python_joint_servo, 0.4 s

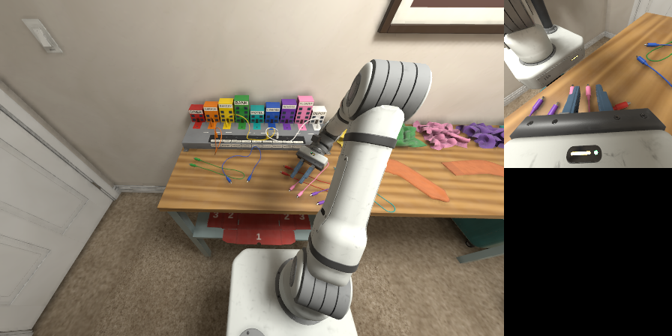R joints 17 32 109 22 92 16, 406 -20 49, -61 57 -55, 68 73 -1, 30. Torso joints 350. Base. Camera 2 151 578, 65 1 -76, 2 -100 0
arm.servo_j([0.296, 0.562, 1.911, 0.375, 1.608, 0.284])
arm.gripper.move(0.030)
torso.move(0.350)
base.move(0.000, 0.000, 0.000)

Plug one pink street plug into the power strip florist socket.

arm.servo_j([0.295, 0.565, 1.919, 0.377, 1.593, 0.278])
base.move(0.000, 0.000, 0.001)
